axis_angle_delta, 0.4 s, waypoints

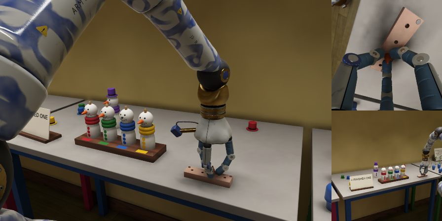R 495 -257 32, 0 -1 -100, 92 -40 1, 12, tips 0 -13 147, 12 7 147, -13 8 146. Base. Camera -99 -206 392, 94 10 -31, 9 -99 -4

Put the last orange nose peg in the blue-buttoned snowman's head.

position: 0.0 0.0 0.3; gripper: 0.0; thumb: 0.0 0.7 -0.3; index: -0.8 -0.5 -0.4; middle: 0.8 -0.5 -0.3
base: 0.0 0.0 0.0
